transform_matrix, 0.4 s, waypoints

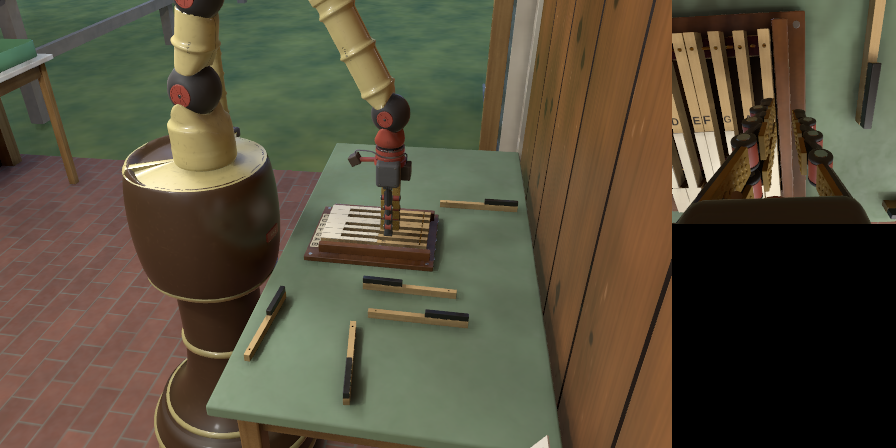R 521 -13 922, 0 0 -100, 15 -99 0, 17. Base. Camera 832 -1145 1640, -31 80 -52, 94 35 -3
matrix: 0.989 0.148 0.002 0.521 0.148 -0.989 0.003 -0.013 0.002 -0.002 -1.000 0.922; gripper: 0.017
base: 0.000 0.000 0.000

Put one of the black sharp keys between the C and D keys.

matrix: 0.991 0.137 0.000 0.566 0.137 -0.991 -0.002 -0.120 -0.001 0.002 -1.000 0.916; gripper: 0.029
